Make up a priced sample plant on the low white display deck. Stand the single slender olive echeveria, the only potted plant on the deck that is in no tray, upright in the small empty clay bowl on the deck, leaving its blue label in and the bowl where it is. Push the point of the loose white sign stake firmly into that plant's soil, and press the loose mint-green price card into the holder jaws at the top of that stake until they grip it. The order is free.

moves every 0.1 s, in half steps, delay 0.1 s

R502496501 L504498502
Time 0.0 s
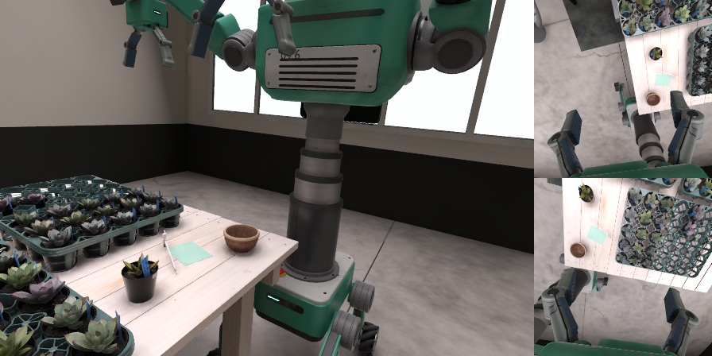C514 R430483427500600500414500552116e403406504 L489485349500600500414500552116e558391380

R505502498502494501500
R511512496504482500493 L502496501
R517524492508466497500
R520536489512452497489
R523544488514444498500e493514433
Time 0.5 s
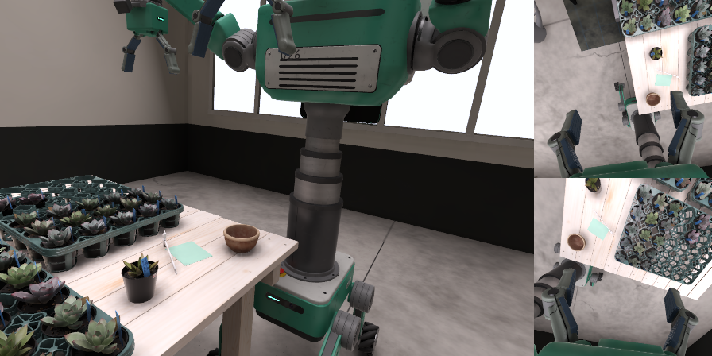C514 R433489425501600506405499530108e403407496 L489485349500600500414500552116e558391380

R524546487514442498496e495518429
R524546487513442500500e501516426
R524546487515440500500e506516424
R524544487514440502500e512516422
R524546487514442504500e516516422
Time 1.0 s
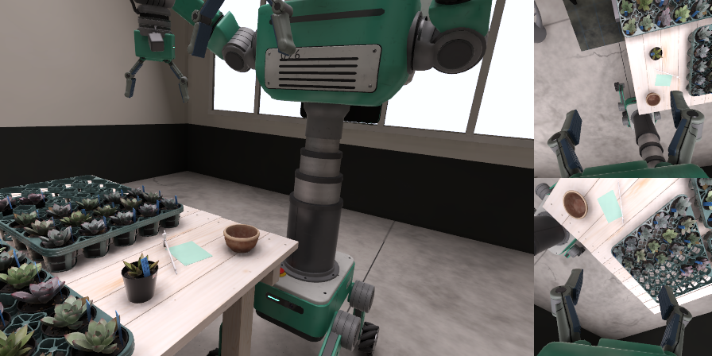C514 R439502421494598520403499474104e404410475 L489485349500600500414500552116e558391380

R522544486513442506500e521516421
R522544486512440508500e524518423
R524544487511440509500e528518425
R524546487511442509500e532520426
R523546484508442510500e535520428
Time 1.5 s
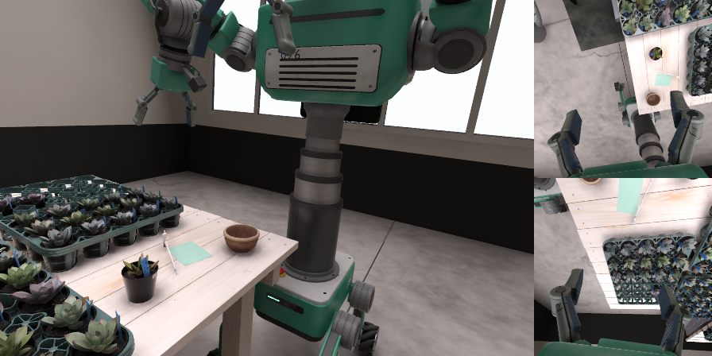C514 R444516417474594523433499426104e412415454 L489485349500600500414500552116e558391380

R523546484508442512500e538520432
R522544486507440514500e543522434
R522544486505440513500e544524439
R523544484502442514500e545524441
R524546482500442515500e548526443
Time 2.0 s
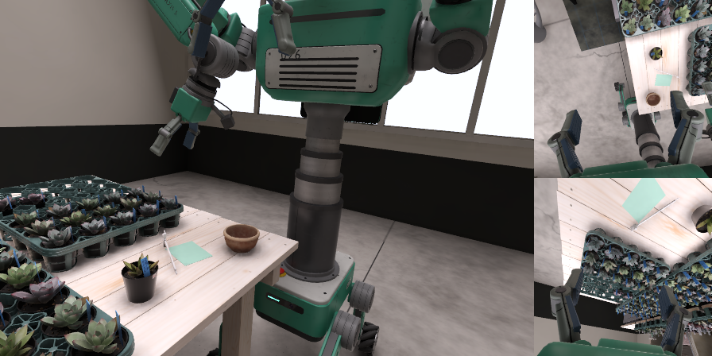C514 R450529412453588508483499402104e424420436 L489485349500600500414500552116e558391381

R524546482500440515500e549528446
R524544482498440514500e549530450
R523544484496442514500e547534455
R523544484496442514500e545540459
R524548482493440515500e545546459
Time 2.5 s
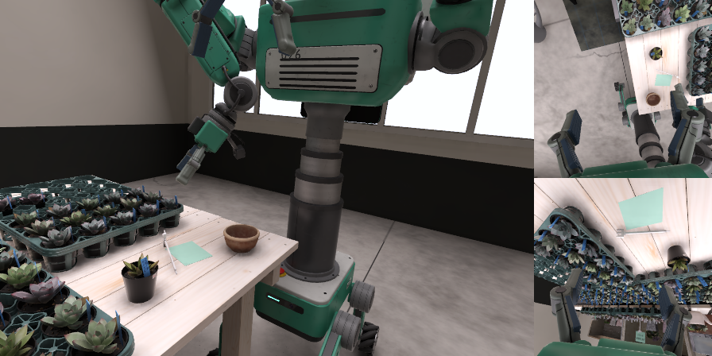C514 R456542407445581477538499407104e437429422 L489485349500600500414500552116e558391381

R525556483492440514500e545556459
R521566488493452510500e536572466
R513576491495468506500e526580472 L502498501
R507568494498482504500e515570483
R503546499
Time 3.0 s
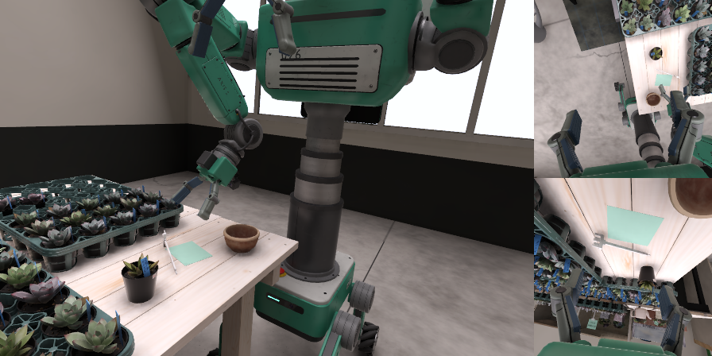C514 R460561404452574454570500429104e447448414 L489485349500600500414500552116e558391381

R501522503
R501506503
hold
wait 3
R501496503
R501494503
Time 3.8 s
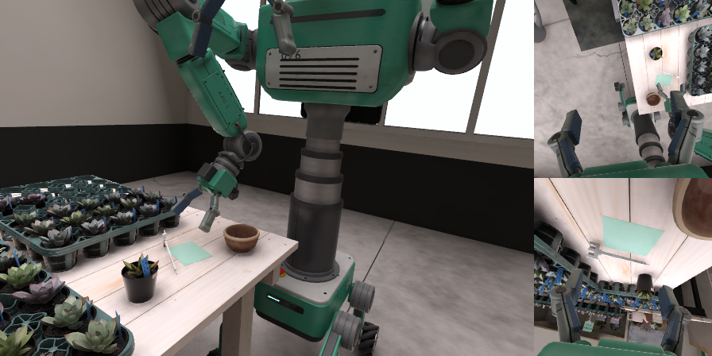C514 R460564404452575453570500429104e447451413 L489485349500600500414500552116e558391381

hold
R502496501
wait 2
R502510501
R501530503500500500496
R501550503501500498500
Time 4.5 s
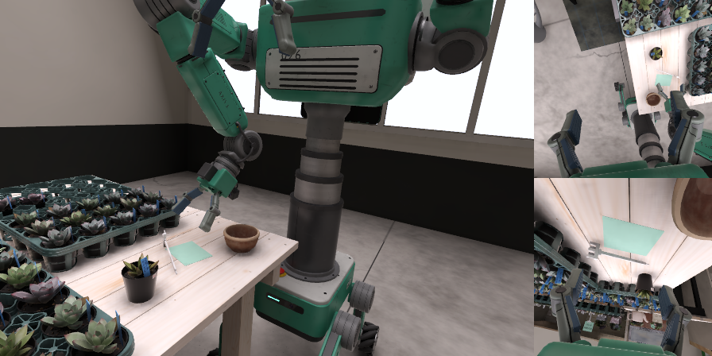C514 R460566404452574453570500429104e448454413 L489485349500600500414500552116e558391381

R501566503
R501560503e497558501
R501540503
R501524503
R502516501
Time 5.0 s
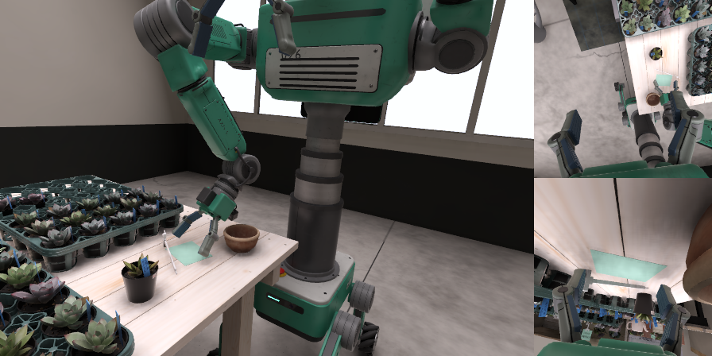C514 R460580404453575454570500429100e448467413 L489485349500600500414500552116e558391380

R500508500
R500502500
hold
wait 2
R500498500501500498490
R500498500501500498490
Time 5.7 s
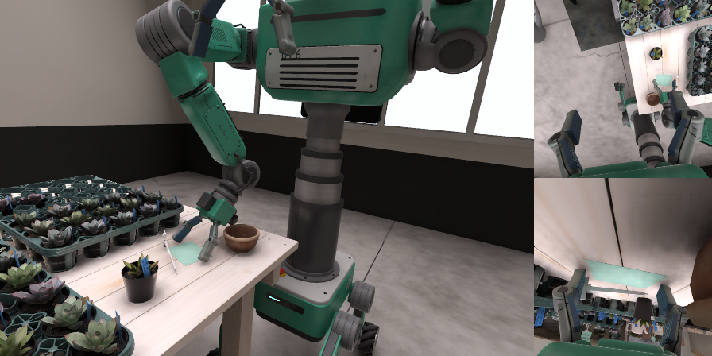C514 R460582404453575454570500429100e448467413 L490485349500600500414500552116e558391380

R501496503500500500488
hold
R500500500
R501500498
hold
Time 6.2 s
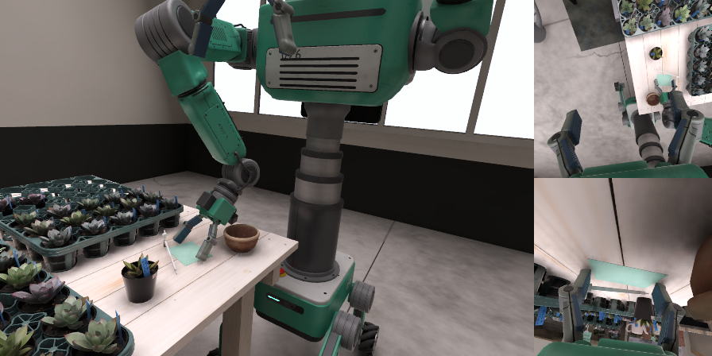C514 R460582405453575454570500429089e448467413 L490485349500600500414500552116e558391380

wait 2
R502500501
R505500504
R508500510
R511500518
R510500522
R505500522
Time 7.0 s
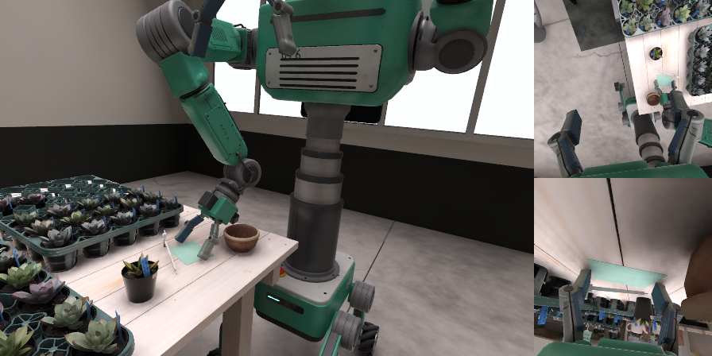C514 R462582407453575453570500429088e449468413 L489485349500600500414500552116e558391380

hold
hold
R502500505
R500498500500500500500
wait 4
R502498501500500500497
hold
hold
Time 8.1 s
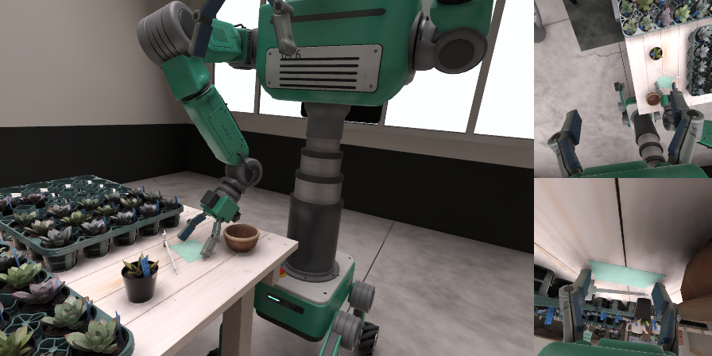C514 R462582408453575454570500429088e450468413 L489485349500600500414500552116e558391380

hold
R500500504
R500500509
R499500513
R497500516
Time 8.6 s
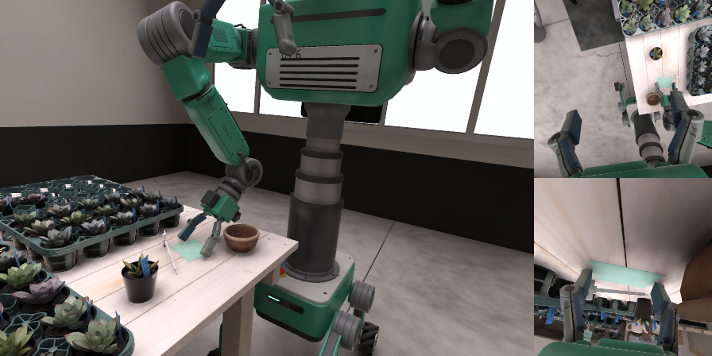C514 R462582409453575453571500429086e450469413 L490485349500600500414500552116e558391380

R492500518
R489500519
R485500517499502502500
R484500517497502503500
R488500512497502503500
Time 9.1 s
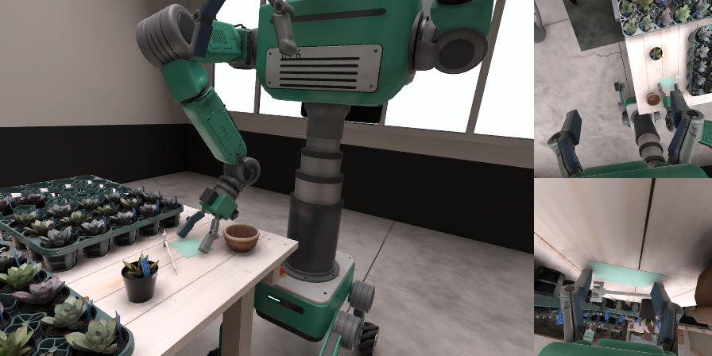C514 R459582413452574453570500429086e448470413 L490485349500600500414500552116e558391380

R493500506
hold
R502498501
hold
hold
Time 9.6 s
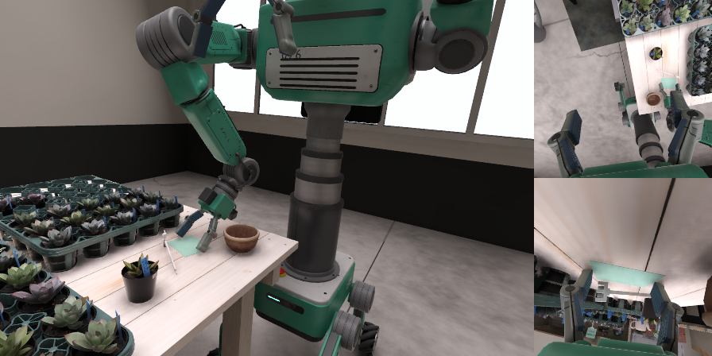C514 R459582414451573453570500428085e449471413 L489485349500600500414500552116e558391380

R500498500
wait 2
R499498502
R497498503497500501500
R492500507493500506500
R491500509491500511500
R491500509487502514500
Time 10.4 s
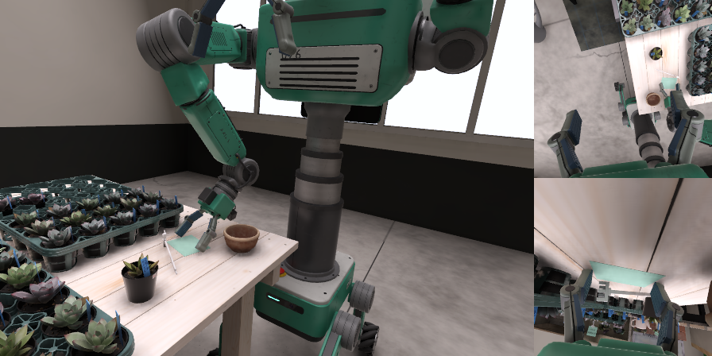C514 R458582415449570450570500428085e450473413 L490485349500600500414500552116e558391380

R492500507484502515500
R497500505487502514500
R498500504490500513500
hold
R499502502
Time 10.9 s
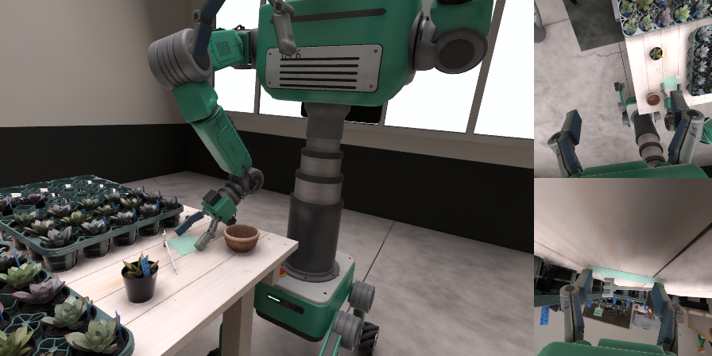C514 R457582416441557443569500428086e455481413 L490485349500600500414500552116e558391380

R499502502500500500496
hold
R499502502500500500496
hold
hold
hold
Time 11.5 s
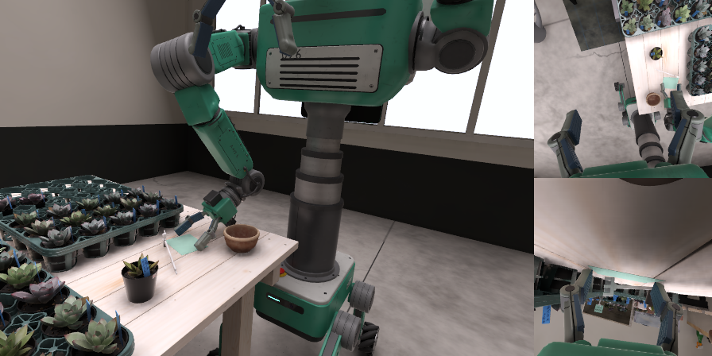C514 R457582416441557443569500428085e455481413 L490485349500600500414500552116e558391380

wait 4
R500500500
hold
hold
hold
R500498500
hold
hold
R499496502
R500494500
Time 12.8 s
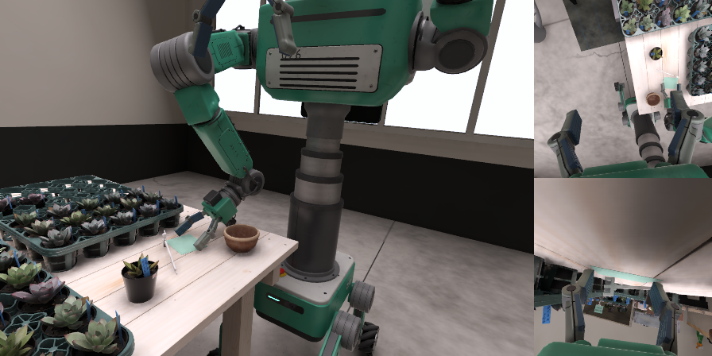C514 R457581416441557443569500428082e455481413 L490485349500600500414500552116e558391380

R500494500
hold
hold
R507490508501500498500e493496501
R514478513502500496500e492486498
R514452513509502491500e483450494
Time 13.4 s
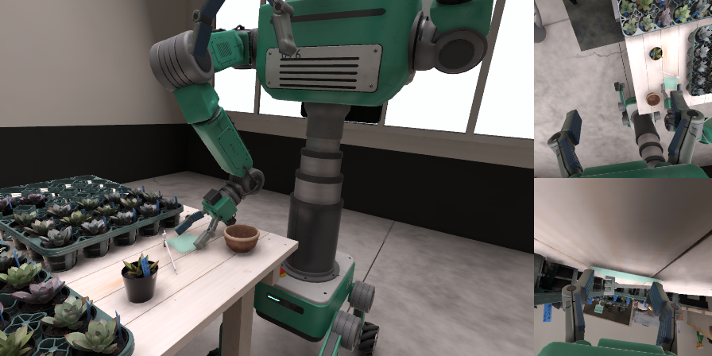C514 R458580417442558443569500428082e454479413 L489485349500600500414500552116e558391380

R510428511516502485500e468406492
R506422505519504478500e453386502
R502430501521506474500e442382515 Le495504496
R498444495521510474500e437390526
R496458489521512474500
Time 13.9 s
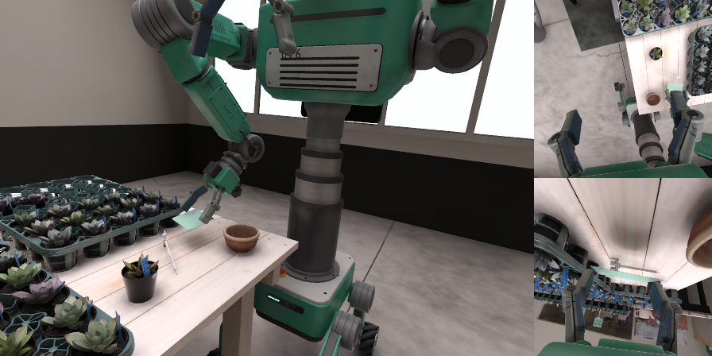C514 R459563418452576456566499425082e442451415 L489485349500600500414500552116e558391380

R493468486521512474500
R491472485519514473500
R490476482519514473500
R490478482519514473500
R490478482517514473500
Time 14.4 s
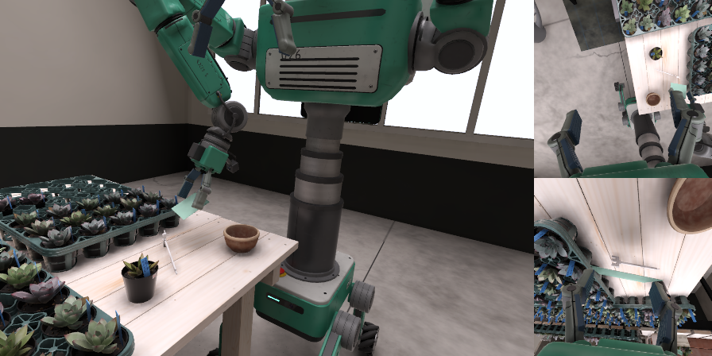C514 R457555414468592477556498417082e429432426 L489485349500600500414500552116e558391381

R490478482518516471500
R490478482518516471500
R493478481515514472500e482466529
R492478483513514471500e475480530
R490478482513514471500e461496537
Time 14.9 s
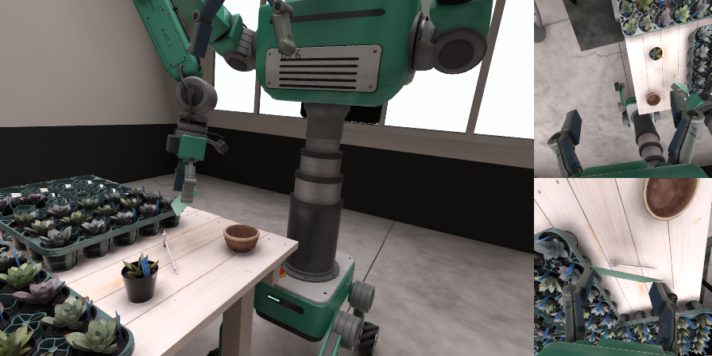C514 R455550409492600494543498410082e423421436 L489485349500600500414500552116e558391381

R491478481512514470500
R493478481512514470500 L501498503500500500492
R492478483512514470500 L492500514500494500500
R492478483510514469500 L480504528500488500473
R492476483511516467500 L464508550500480500500
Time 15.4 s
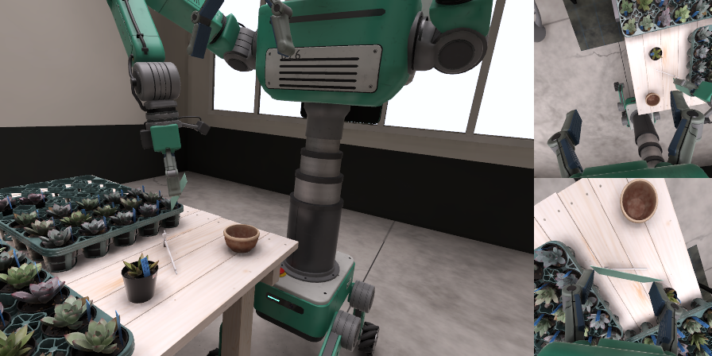C514 R452544403520598504530498405082e406430450 L488486350500600500413500549116e556391383

R492476483508514468500 L449512567500472500460
R493476481506514468500 L443516575500468500467e453520525
R493478481507514470500 L446514570499470502500e467526500
R497486488504508482500 L469508543499480502500e489526471
L493502515e508524449
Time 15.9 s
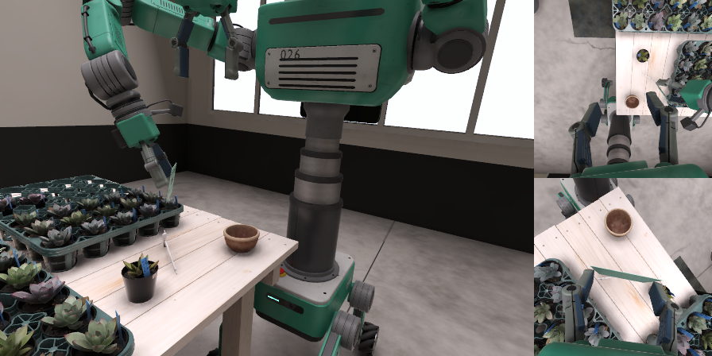C514 R449539398548588506516498401082e397442459 L474490368501600500403501526068e547396387

Le518526438
Le518532438
Le515538439
L502498501502500501481e513540442
R499490497502504492500 L486502520502492501500e489536471
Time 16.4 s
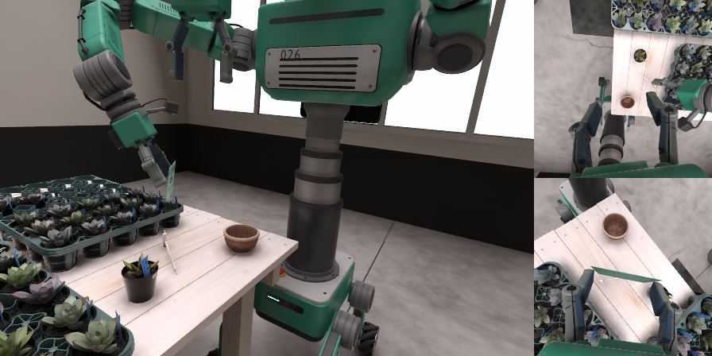C514 R449539398549587506516498401082e397442459 L474490368500600500403500524068e553403371

R495482487504510478500 L461510551500478500500e459532508
R492484488504510478500 L460510554498478499500e457536507
R495492496501506489500 L480504528e484542477
L500498504e505550452
Le508556449
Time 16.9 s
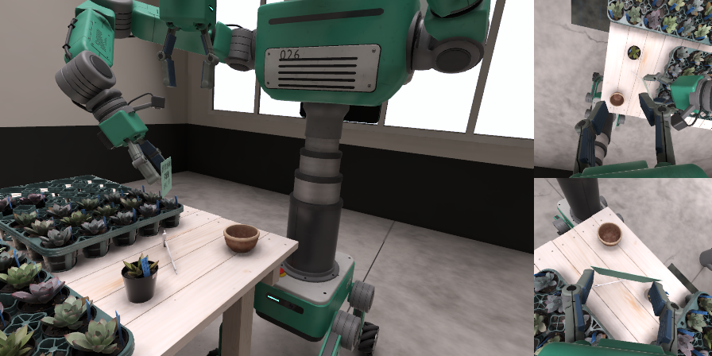C514 R447537396560580504510498401082e395447462 L466492377501600499401501512049e548412367

Le504562453
R504496502 Le501566459
R500492500500502496500 L492506512500496500482e487562476
R495486491501508483500 L468522536500488500500e458550509
R491480485504512473500 L449540554500484500500
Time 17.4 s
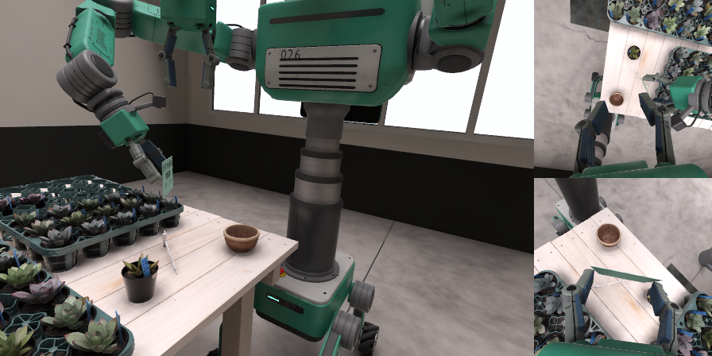C514 R448536395562579504509498400082e394449463 L466493378500600500400500510049e545427359

R490478484503514470500 L443556553500488500500e435548541
R494480484503512475500 L449564540499494502500e442558535
R499486488501508483500 L457564531e452554533
R501490494501504489500 L468554523e460546530
R502492496 L480534515
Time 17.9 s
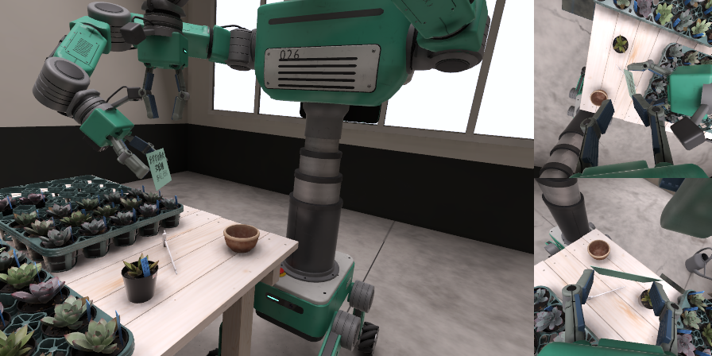C514 R445532391577563498498499400082e393456466 L451510389500600500400500502031e531439369

L492518507
L498506504
hold
hold
hold
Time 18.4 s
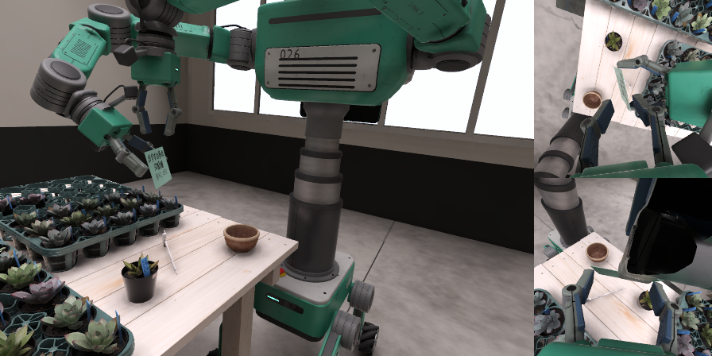C514 R445532391578562498498499400082e393456466 L449514391500600500400500502031e530441371

hold
L504496500
R504496502 L506494501
hold
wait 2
L502512501
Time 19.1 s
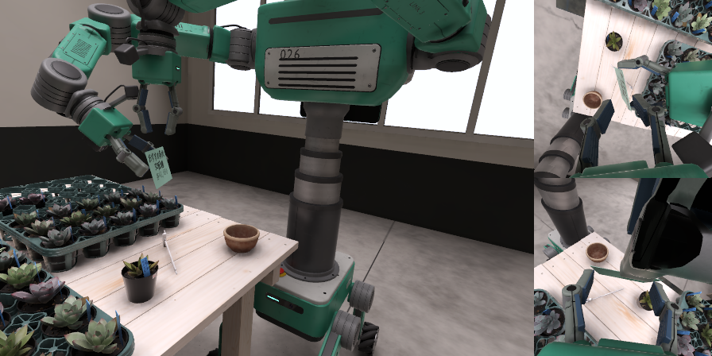C514 R446531391578563498498499400082e393456466 L449513391500600500400500502031e530440370

L503528499
L504542500
L504546502e493538501
L504538502
L502526501
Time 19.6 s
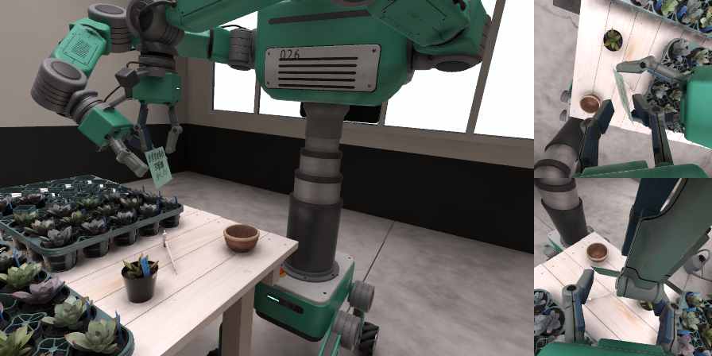C514 R446532391578563498498499400082e393456466 L449524391500600500400500503031e529447370

L502510501
R504498502
hold
L504496500500498500468
hold
L502496501500500500500
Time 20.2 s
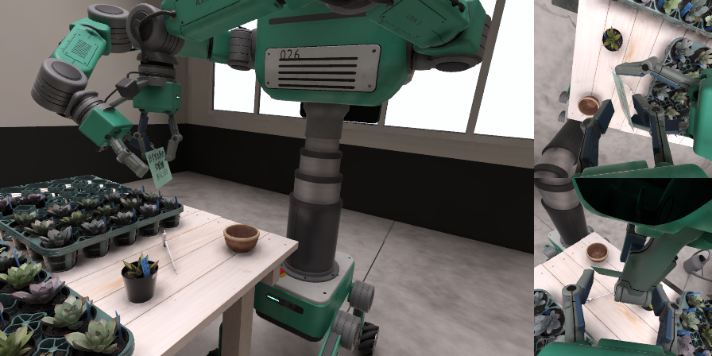C514 R446532391578562498498499400082e393456466 L449526391500600500400500502031e529447370

hold
hold
L504498502
hold
hold
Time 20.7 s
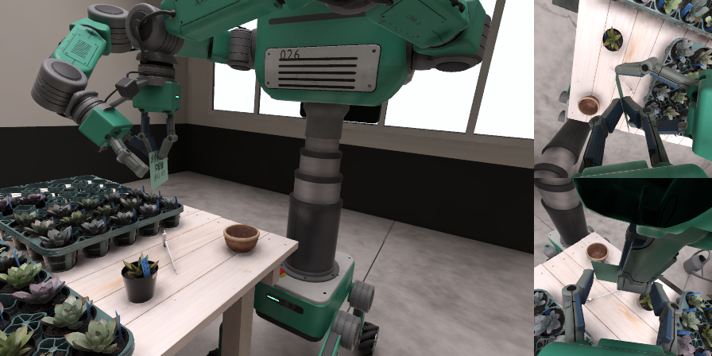C514 R446532391578563498498499400082e393456466 L449526391500600500400500502001e528448370

hold
hold
hold
hold
R502496501500500500522
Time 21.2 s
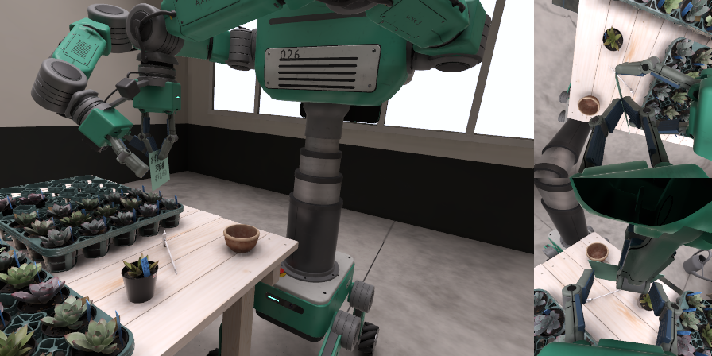C514 R446532391578563498498499400082e393456466 L449526391500600500400500502001e528448370

hold
hold
hold
hold
hold
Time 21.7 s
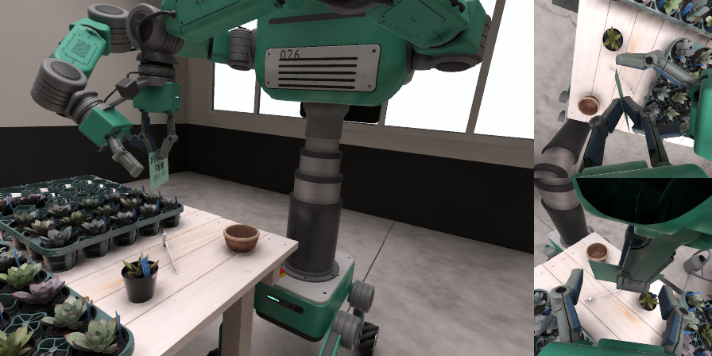C514 R446532391578562498498500400104e393456466 L449526391500600500400500502001e528448370

R496490500
R484480501
R471474496501504507495
R464474483503514517500
R477488468506522529487 L508490497
R504512458508528539500 L517476492
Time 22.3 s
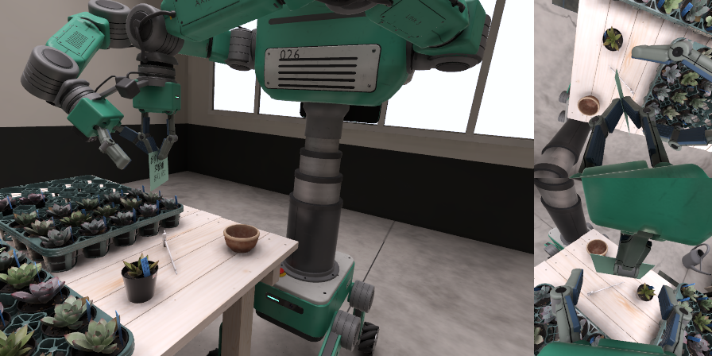C514 R439527388572569494491501400103e393449466 L449526391500600500400500502001e529447370

R523528451510532544485 L532458482500502500500
R528534449512534545500 L550442472500506500500
R529534452514534546500 L567442465500518500500e556462451
R528534453515534544500 L578454459500534500500e566474442
R526532453518534543500 L585468458501546498500e572482443
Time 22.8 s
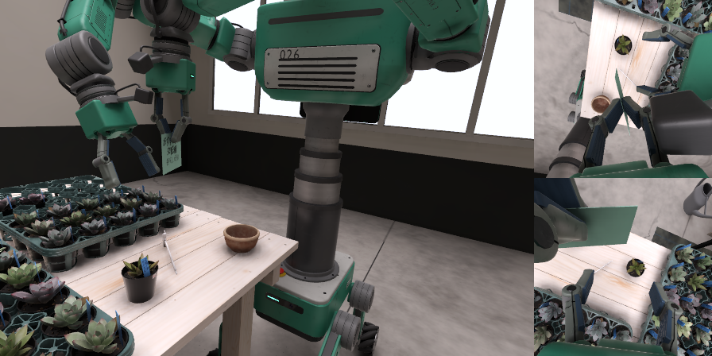C514 R444536375536592488461503408082e411431443 L461514384499600499401499512001e542437358

R526534453521534540500 L587476459501552498500e572488447
R524540458521532536500 L587480459501556498500e575494451
R519550467517526530500 L587482459501558498500e578496454
R514548480511516520500 L586482460501558498500e581498458
R508536493 L585482460498556499500e583498463
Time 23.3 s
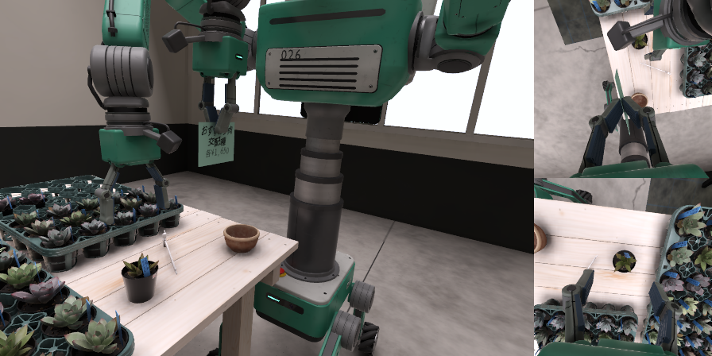C514 R450548364502600499437501422082e440432420 L484509372499600500419499559001e565433345

R502520501501502503500 L585482460498556499500e586500467
L586482460499556497500e588502472
L582484461501554498500e585504477
L575486466501550498500e578508483
L558486474499540497500e562506489
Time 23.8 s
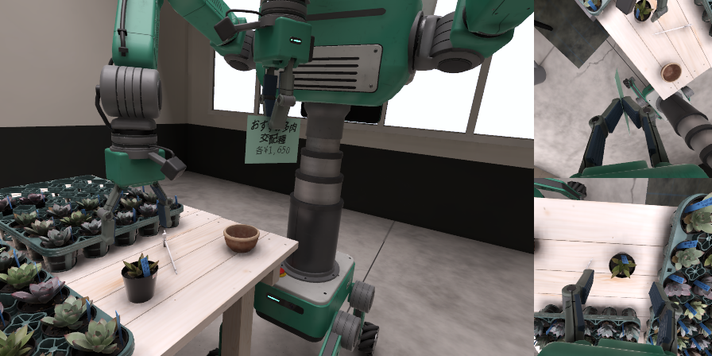C514 R450552363500600501435500424082e441434419 L507505361499600501459499591001e589433337

L539490483498526499500
R498498504 L519494491498514499500
L507496499
hold
hold
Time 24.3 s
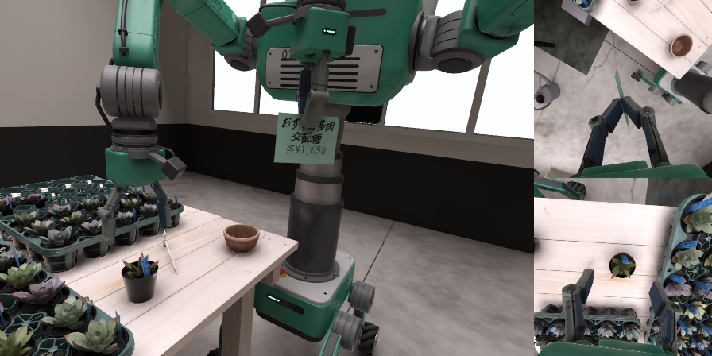C514 R450553363500600501435500424082e441434419 L515503357500600500476500597001e595433337

hold
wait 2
L497498503
R498498504 L496498505
hold
hold
